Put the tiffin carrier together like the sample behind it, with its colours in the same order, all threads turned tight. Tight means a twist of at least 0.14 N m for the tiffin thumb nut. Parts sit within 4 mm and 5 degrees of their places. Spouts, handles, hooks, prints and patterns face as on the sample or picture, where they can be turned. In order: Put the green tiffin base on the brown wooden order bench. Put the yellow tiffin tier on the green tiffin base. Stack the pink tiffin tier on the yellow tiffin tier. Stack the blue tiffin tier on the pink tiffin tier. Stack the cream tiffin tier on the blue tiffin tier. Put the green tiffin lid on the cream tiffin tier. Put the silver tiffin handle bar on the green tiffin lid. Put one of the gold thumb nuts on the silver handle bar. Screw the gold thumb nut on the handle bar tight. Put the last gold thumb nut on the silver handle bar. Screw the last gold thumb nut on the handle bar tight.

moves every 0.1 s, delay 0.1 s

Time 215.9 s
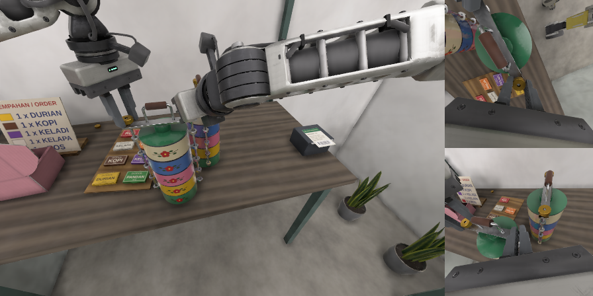C542 R481553341452558566581500559005e578508299 L447555333500600500430499429024e395517286 E500542

L499500500500553500500
L499500500500553500500
L500500500499553500500
L500500500499553500500e501501501
L500500500500553500500
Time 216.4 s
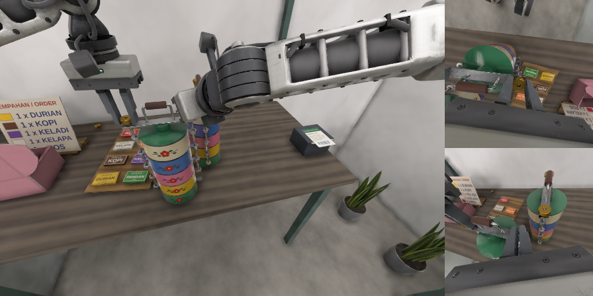C542 R481553341452558566581500559005e578508299 L447555333499600499400499509024e395519287 E500542

L500500500500549500500
L500500500500531500500
hold
hold
hold
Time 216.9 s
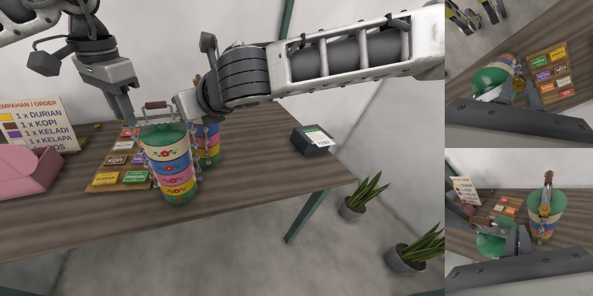C542 R481553341452558566581500559005e578508299 L447555333499600500415499553024e395520287 E500542

L500500500500500500510
hold
hold
hold
L500500501500488500500
L500500501500467500500
